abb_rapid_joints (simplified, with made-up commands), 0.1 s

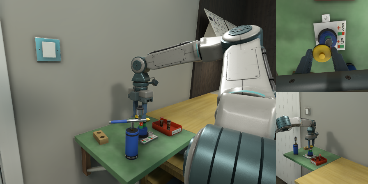R joints -112 -59 -99 103 -60 75 -73, 534 -151 921, 0 0 -100, -98 -21 0, 39. Torso joints 472. Base. Camera -28 217 1174, 83 -52 -21, -53 -85 3
MoveAbsJ [-112.1,-58.5,-99.3,103.5,-60.3,75.0,-73.1], v10, fine, tool0;
g_MoveTo 39.0;
Set_torso [472.5];
Set_base [0.0,0.0,0.0];

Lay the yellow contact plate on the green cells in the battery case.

MoveAbsJ [-109.5,-58.3,-98.9,105.6,-60.5,74.6,-73.6], v150, fine, tool0;
g_MoveTo 35.2;
